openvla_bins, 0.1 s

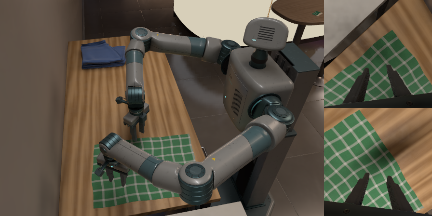R -114 125 1390, -1 69 73, 56 -60 57, 47. L -187 304 1227, -3 67 74, -93 -29 22, 47. Base. Camera 1972, 0 -73 -68

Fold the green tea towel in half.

114 130 133 127 139 138 94 122 132 129 127 121 121 93 128 128 128
